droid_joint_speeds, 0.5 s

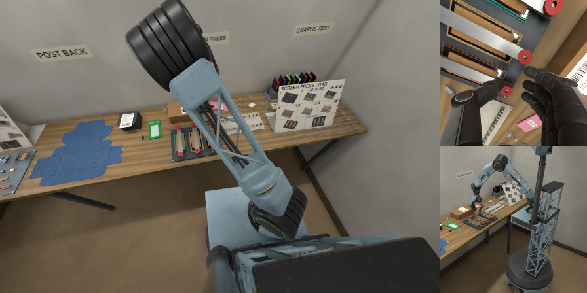R joints -47 41 -36 106 33 44 -33, 669 224 87, 1 0 -100, 89 45 0, 38, tips 0 -32 176, 30 29 178, 0 29 178, -30 30 178. Torso joints 489. Base. Camera 8 194 805, 52 -7 -85, -14 -99 0

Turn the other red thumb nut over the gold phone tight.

[0.27, -0.09, 0.48, -0.05, -0.42, -0.10, -1.55, 0.75, 0.000, 0.000, 0.000, 0.000, 0.000, 0.000, 0.000, 0.000, 0.000, 0.000, 0.000, 0.000, 0.001, 0.000, 0.000, 0.000]
